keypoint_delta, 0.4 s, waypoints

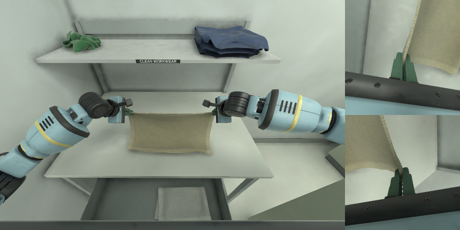R 212 418 466, -3 76 65, 0 -65 76, 4. L -212 417 464, 26 73 63, 1 65 -76, 3. Base. Head 0 43. Camera 1415, 0 68 73, 100 0 0

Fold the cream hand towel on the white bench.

R501519522499503496499497503 L500519523499497503499503496 B500500500
